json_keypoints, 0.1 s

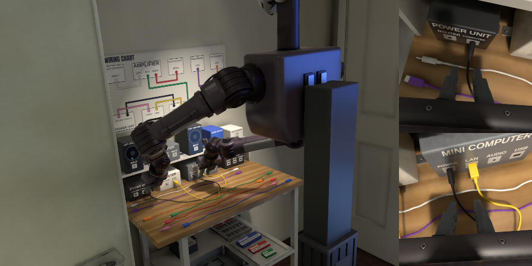R 595 1 917, 56 -7 -82, -13 -99 0, 25. L 611 296 918, 56 7 -83, 12 -99 -1, 21. Base. Camera -696 850 1565, 81 -52 -27, -56 -83 -7
{"right": {"points": [527.2, 9.6, 1015.9, 597.8, 23.0, 917.2, 592.0, -21.5, 917.2]}, "left": {"points": [543.6, 286.7, 1017.1, 613.1, 275.2, 917.8, 608.0, 316.1, 918.0]}, "base": [0.0, 0.0, 0.000]}

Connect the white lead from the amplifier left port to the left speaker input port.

{"right": {"points": [501.7, 0.6, 1015.6, 575.2, 2.6, 918.1, 562.7, -40.9, 918.4]}, "left": {"points": [528.9, 279.3, 1016.1, 602.4, 275.7, 918.6, 590.6, 319.4, 918.6]}}
